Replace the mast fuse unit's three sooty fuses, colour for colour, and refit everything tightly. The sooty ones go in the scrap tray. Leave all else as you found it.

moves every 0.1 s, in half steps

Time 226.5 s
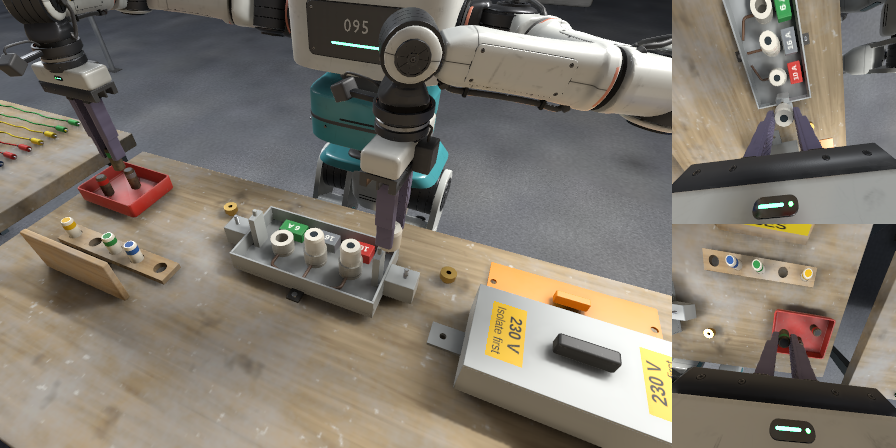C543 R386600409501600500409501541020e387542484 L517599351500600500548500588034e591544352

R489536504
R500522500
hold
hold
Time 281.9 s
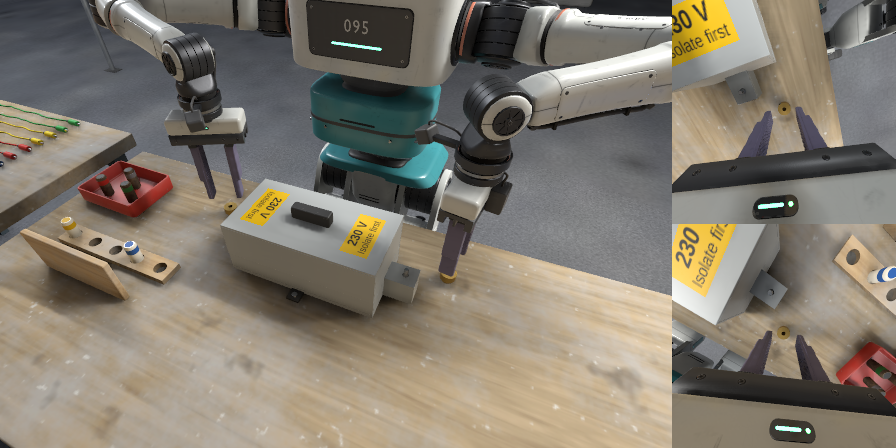C543 R441618400500600500400500497044e391542456 L545618353500600500556500583044e618539365

R502538499 L498538501
R500534500 L500534500
R500528500 L500528500
R500522500 L500520500
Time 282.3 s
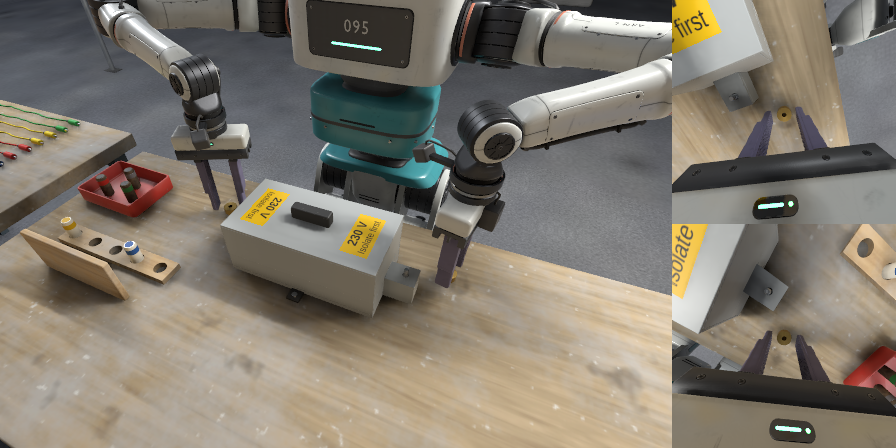C543 R441626400500600500400500498044e391546455 L545626354500600500558500581044e617541364

L500510500
hold
R500500500 L500500500
R500500500499500498478 L500500500500500500479
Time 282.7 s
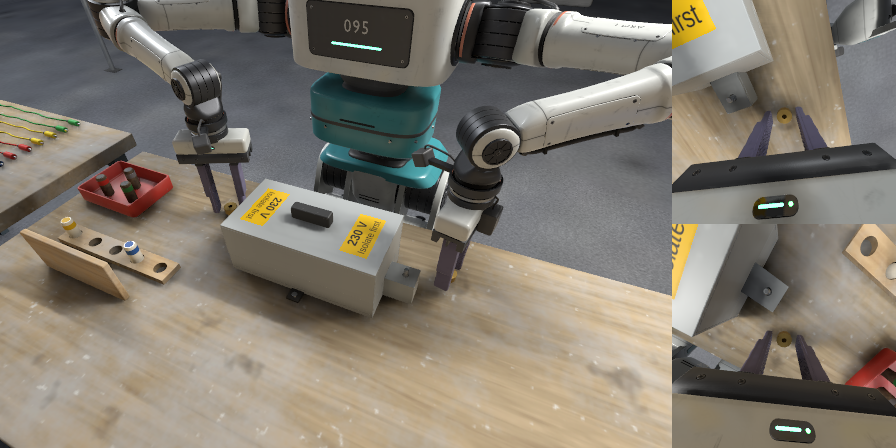C543 R441627400500600500400500498044e391546455 L545627354500600500558500581044e617542364

hold
hold
R500500500
hold
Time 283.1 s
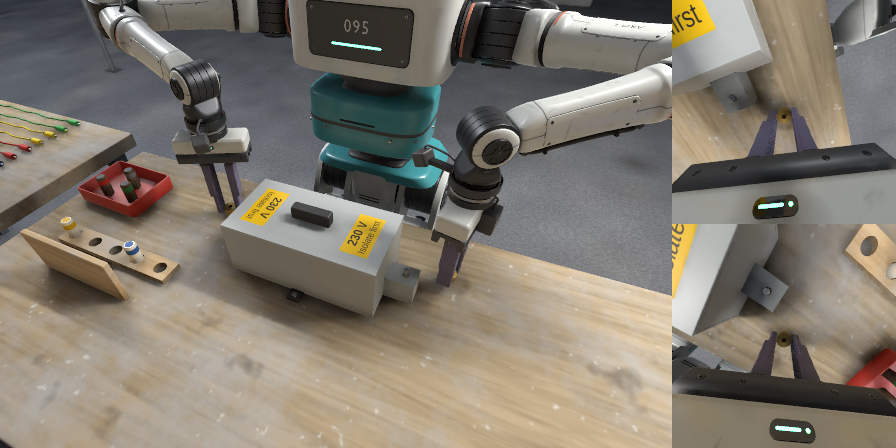C543 R441627400500600500400500498026e391547455 L545627354500600500558500581026e617542364

hold
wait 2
R500480500501502502504 L500478500500500500504
R500456500 L500454500
R502428499500498500500 L497430499500498500504
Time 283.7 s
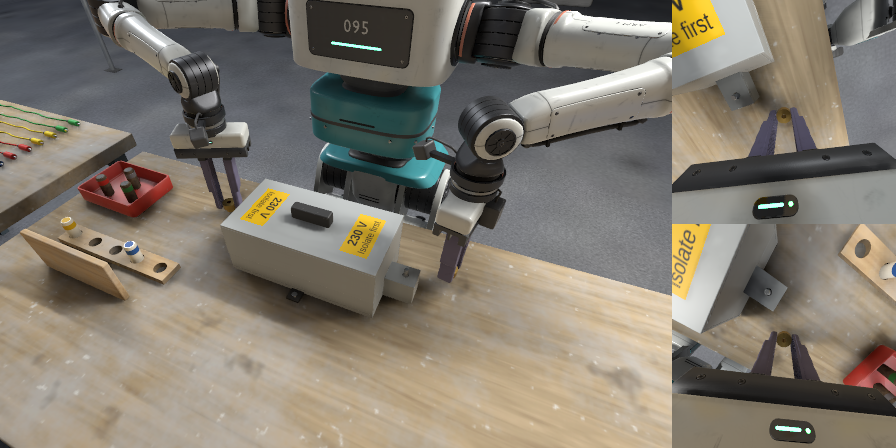C543 R441622400500600500400500499026e391545455 L545622354500600500558500581025e618541365

R504414491500490500500e506458499 L489416497500494500500
R516430461500466500504e520462463 L461430488500472500500
R532456431500442500500e532476431 L429456476500452500500e428452467
R536482419502434499500 L415482473500446500500e414460462
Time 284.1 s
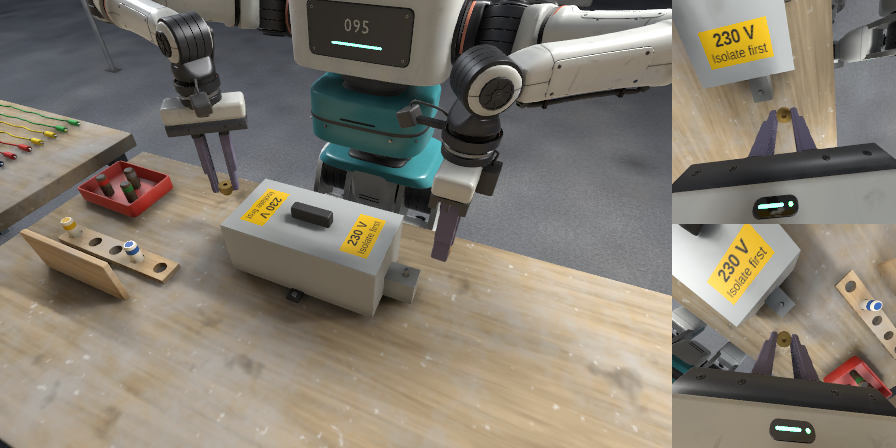C543 R443609395500600500402500481025e395537448 L539609352500600500545500589025e610533361

R533498425500438500500 L422496476500448500500
R521512453498460501500 L451512487500466500500
R510520481497482499500 L478520494498486501500
R501516495 L495516499
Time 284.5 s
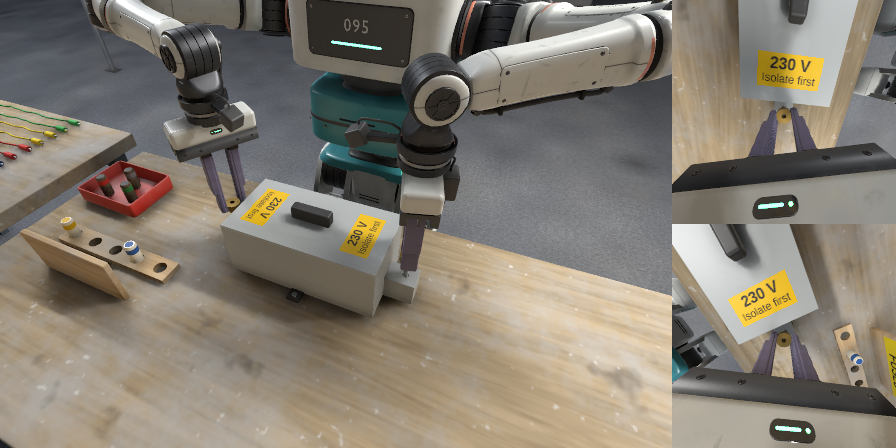C543 R449609382500600501415500447025e400539438 L525609348501600501516499599025e598530356

hold
L502500499501500502500
hold
L500500500
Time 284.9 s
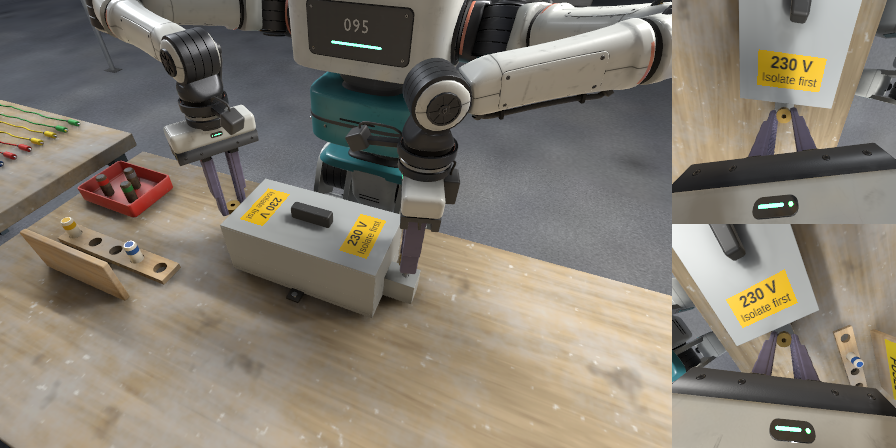C543 R449610381500600500416500446025e400539438 L525610347500600500515500599025e599531356

hold
hold
R501504502 L501502502
R501506502 L501506502
R500512500 L502512499
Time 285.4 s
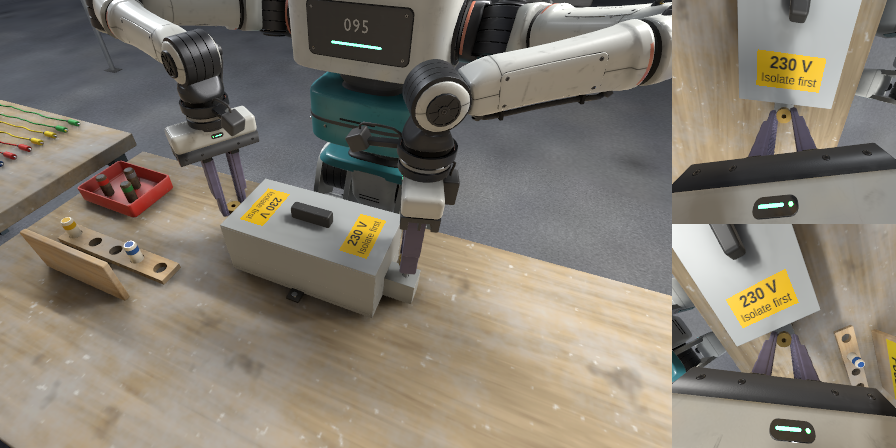C543 R450611382500600500416500446025e400539438 L525611348500600500515500599025e598531356

R500516500 L502516499
R500516500 L500518500
R500514500 L500516500
R500508500 L500508500
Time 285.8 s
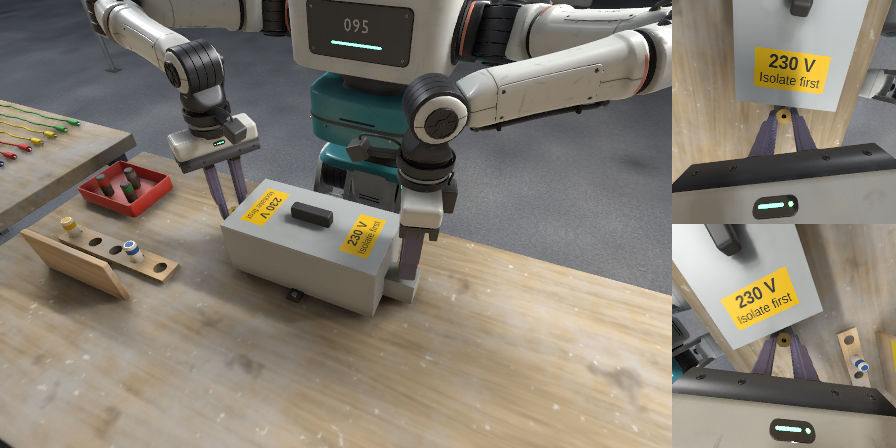C543 R449614381500600500416500446025e400541438 L525614347500600500515500599025e598533356

hold
hold
R500502500494500490500 L500502500504500511500
R500502500491508480500 L498502501509506520500
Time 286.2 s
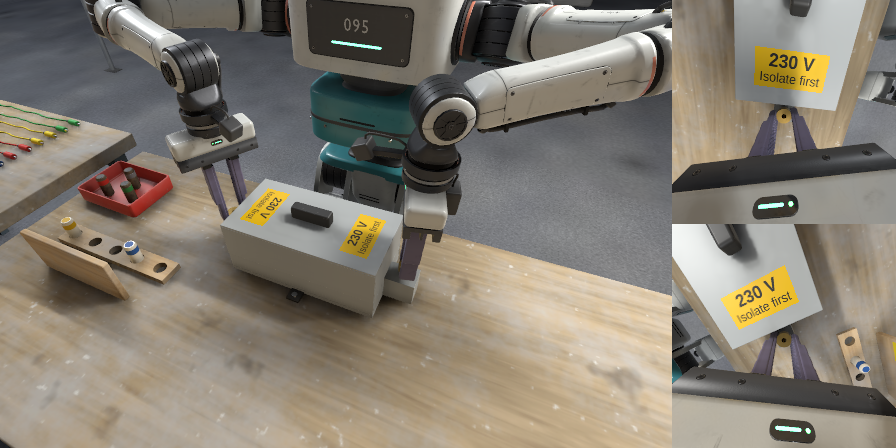C543 R449614381505600497416502446026e399542440 L525614347494600502516499599026e600533356

R500500500497544483500 L498500501505542516500
R500500500507584489500 L498500501497582506500
R500500500511602491500e501490502 L500500500491600505500e503504501
R500500500509604492500 L500500500490602506500
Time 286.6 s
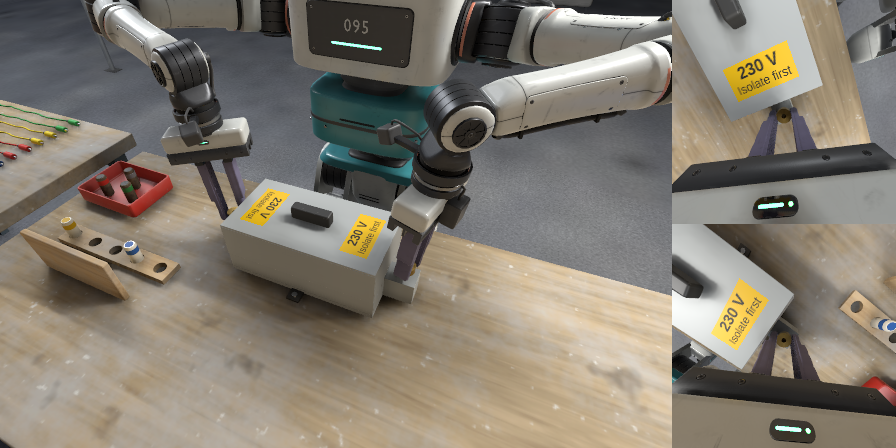C543 R450614381509599495401509505026e397542443 L525614347491599505569503572026e604536357

R500500500510606494500 L498500501488602507500
R500500500512606493500 L498500501488604507500
R500500500511606491500e501490502 L498500501488604507500
R500500500509606492500 L500500500489604509500
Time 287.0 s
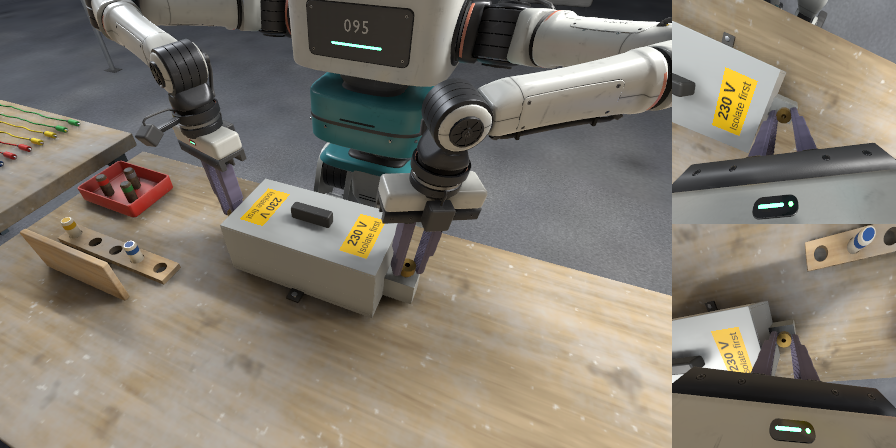C543 R450614381510599496435509575026e397540443 L525614347491600504600509503026e604538357

R500500500509606495500 L500500500491602508500e508506502
R500500500509604495500 L500500500491602508500
R500500500510604494500 L500500500490604506500
R500500500510606494500 L500500500490604506500e503506501
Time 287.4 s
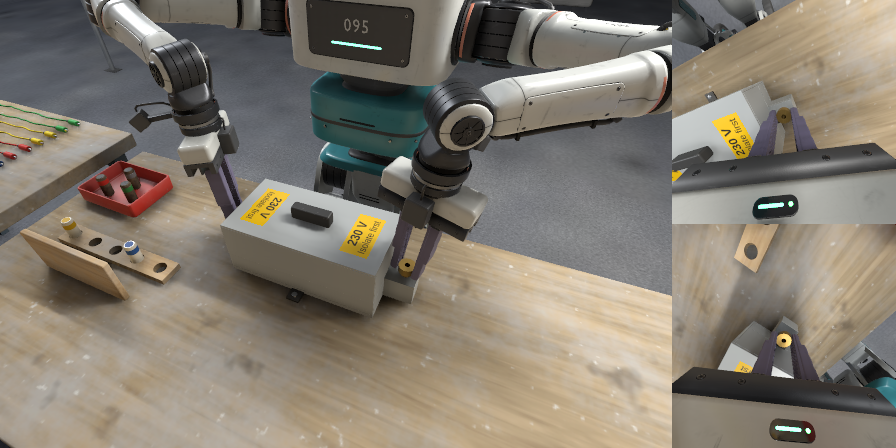C543 R450614381510599496498504600026e397539443 L525614347491599504579510439026e605540357

R500500500510606494500e503486501 L500500500491602505500
R498500501511606496500 L500500500492602507500
R498500501511606496500 L500500500492602507500
R500500500513604495500 L500500500490602506500e503506501
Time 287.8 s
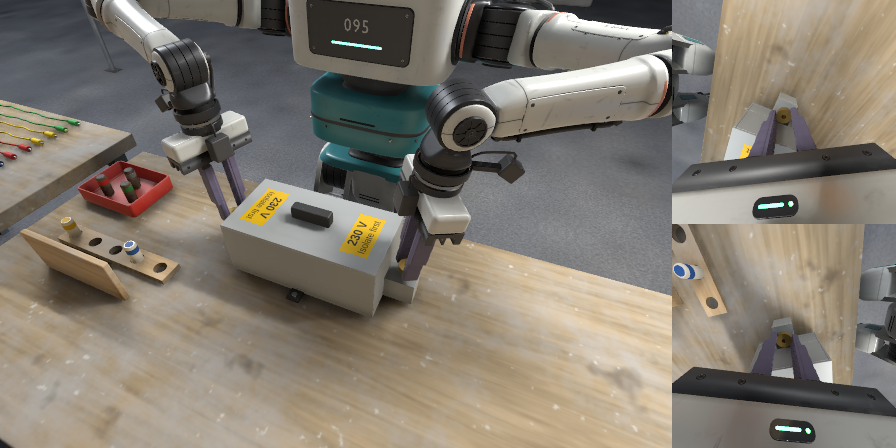C543 R450614381509599494577496563026e397536444 L525614347490599504504505400026e605541357

R500500500512604493500 L500500500489602504500
R500500500512606493500e503488501 L500500500490604503500
R500500500512606493500 L500500500490604503500
R500500500512606493500 L500500500490602506500e503502501
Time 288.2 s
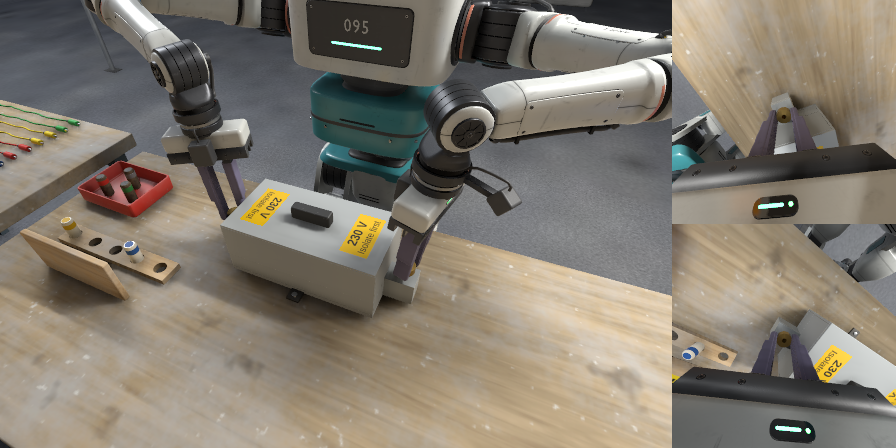C543 R450614381509599496599490489026e398534443 L525614348491599506433498426025e605542357

R500500500509606492500 L500500500488602507500
R500500500509606492500e503484505 L500500500488604507500
R500500500510606494500 L500500500488604507500e504500502
R500500500510606494500 L500500500490602506500
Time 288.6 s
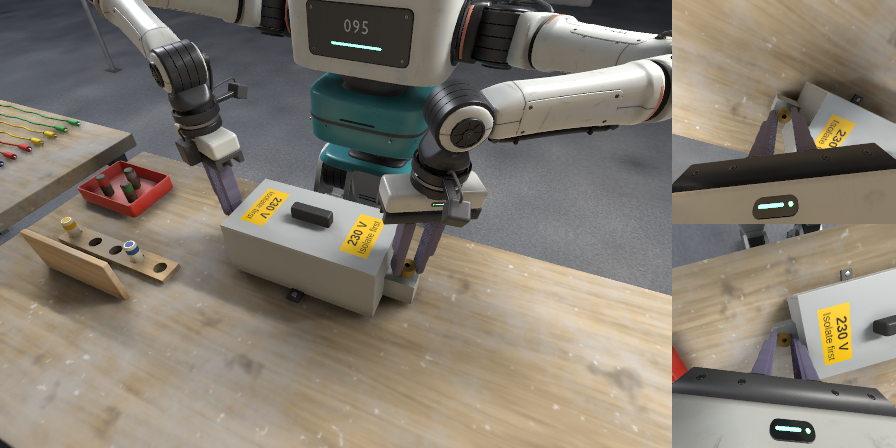C543 R450614381510599496560491421026e400530443 L525615348491599505401491495026e605543357

R500500500510604494500 L500500500490602506500
R500500500510604494500 L500500500491604508500
R500500500510606494500 L500500500491604508500
R500500500510606497500 L500500500491602508500e504500502
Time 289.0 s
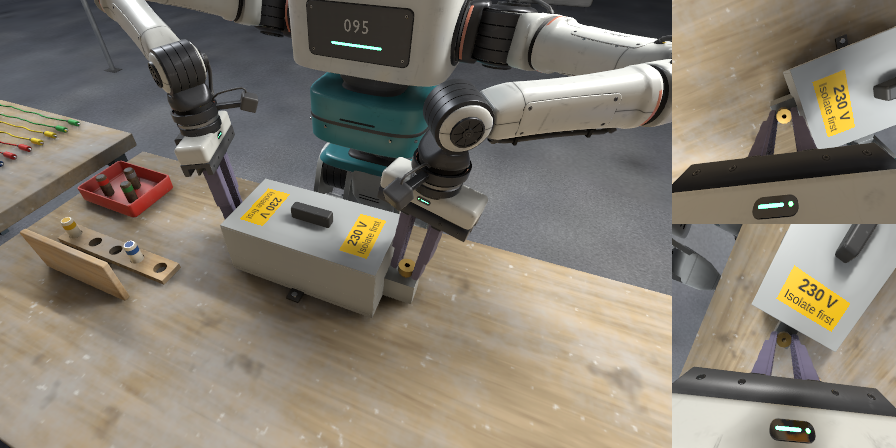C543 R450614381510599495485497401026e400528443 L525615348491599505426490567026e605544356

R500502500511604496500e511476498 L500500500490602506500
R500502500511598496510 L500500500491596505510
R500500500508562498509 L500500500496560505508
R500500500503522498500
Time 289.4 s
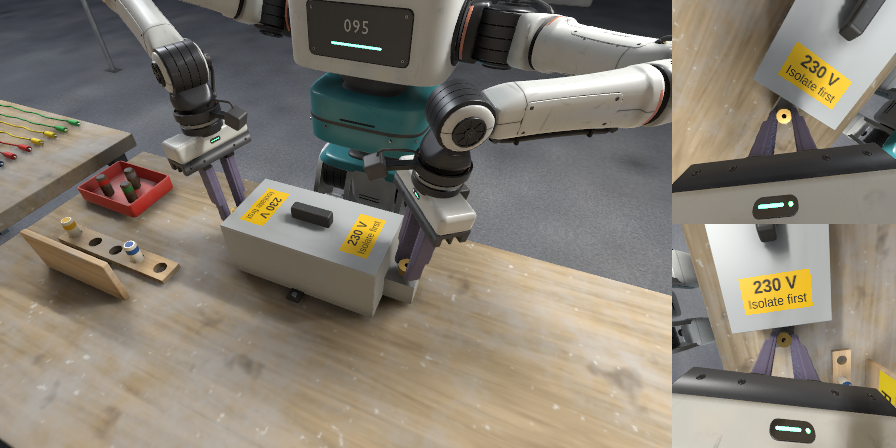C543 R450615381509599495434502425025e402523443 L525615347490599504473493596026e605544357

L500500500500504500500
hold
hold
R501500502
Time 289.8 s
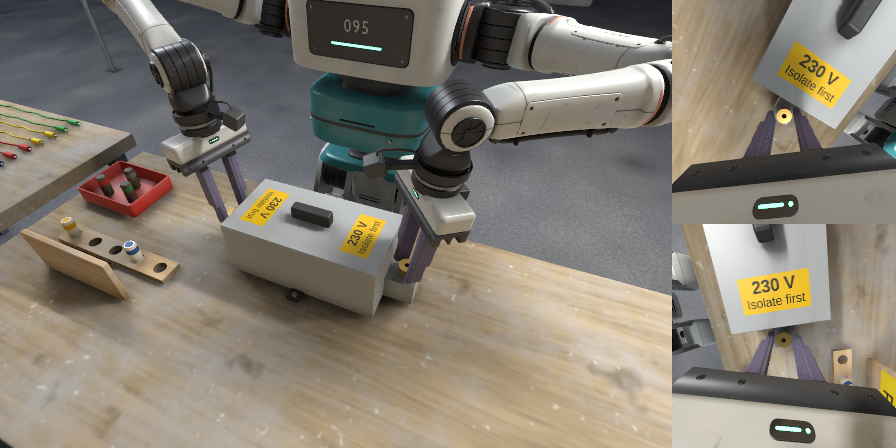C543 R449615381510599495434503425036e402523443 L525615347490599504474493596034e605544357

hold
hold
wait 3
R498486501 L502486499
R497472502500492500500 L502472499500492500500
